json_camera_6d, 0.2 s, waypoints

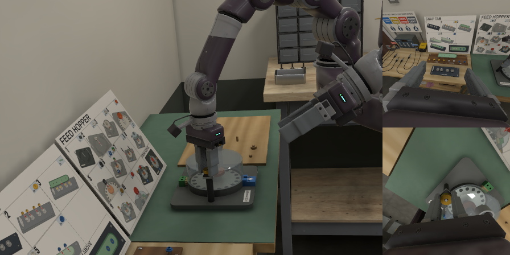R 44 108 1384, 10 94 33, -68 -18 71, 26. L 174 4 961, -81 55 19, 14 -12 98, 94. Base. Camera 678, -10 -94 -33
{"right": {"position": [0.044, 0.108, 1.384], "rotation": [-0.729, 0.294, -0.618, -0.678, -0.184, 0.712], "gripper": 0.026}, "left": {"position": [0.174, 0.004, 0.961], "rotation": [-0.562, -0.827, -0.020, 0.144, -0.121, 0.982], "gripper": 0.094}, "base": [0.000, 0.000, 0.000]}

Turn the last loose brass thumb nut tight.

{"right": {"position": [0.043, 0.106, 1.383], "rotation": [-0.730, 0.294, -0.617, -0.677, -0.186, 0.712], "gripper": 0.037}, "left": {"position": [0.174, 0.003, 0.962], "rotation": [-0.556, -0.831, -0.018, 0.154, -0.124, 0.980], "gripper": 0.094}, "base": [0.000, -0.001, -0.001]}
